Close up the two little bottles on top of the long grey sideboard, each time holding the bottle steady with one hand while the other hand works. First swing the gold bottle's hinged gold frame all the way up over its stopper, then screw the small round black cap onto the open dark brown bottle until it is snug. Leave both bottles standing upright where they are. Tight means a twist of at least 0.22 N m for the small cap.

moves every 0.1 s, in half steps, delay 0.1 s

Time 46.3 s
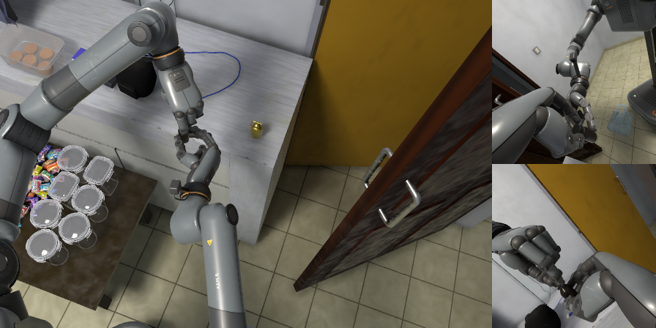C564 R477718374444521580582500558015t517529623i525561625m506560624r486542557e499707235 L475707376503600493450508586010t517473623i525436625m506455564r486457557e395696363

Li500498500m500501502r500501502
L500498500500494500500m500500506r500501505
L500498500498462501500m500502507r500501505e453486498
L498500501498430504500m500501507r500501505
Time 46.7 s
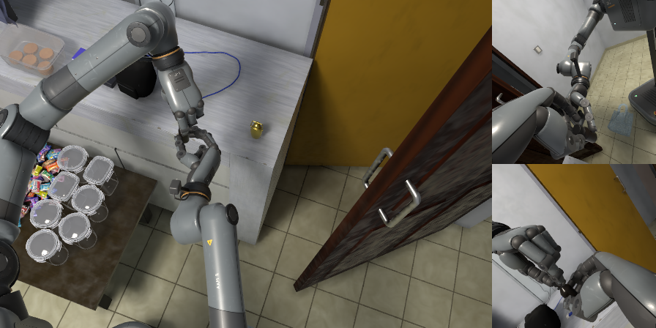C564 R477718374444521580582500557015t517529623i525561625m506560624r486542557e499708235 L476707376503600493440508579011t517473623i525434625m506456569r487458561e391695363

L496498501497414505500m500500505r500501505
L496496501497410505500m500499504r500501504
L497498500497412505500r500501503
L499500498498412504500
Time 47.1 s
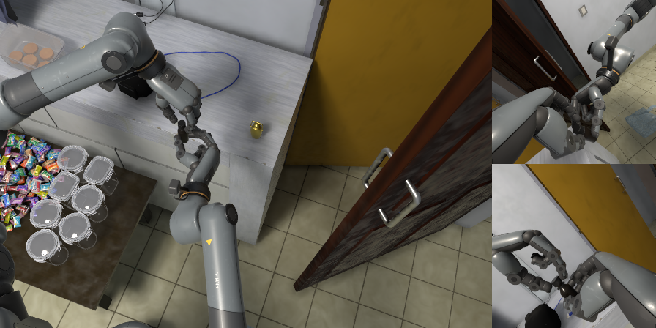C564 R476718374444521580582500558015t517529623i525561625m506560624r486542557e499708235 L475707377503600493403504526012t517473623i525434625m506456574r487460566e372689359

L499500498498412504500
L497500500497412505500
L497500500497412505500
L499500498495412504500
